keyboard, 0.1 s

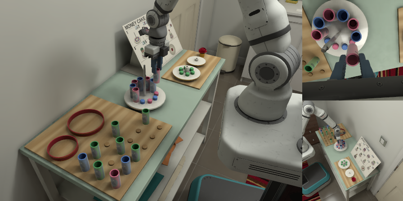R 25 530 896, 0 100 -1, 63 0 77, 26. Base. Camera 1447, 0 62 79, 100 0 0

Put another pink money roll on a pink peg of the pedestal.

> f9 x2
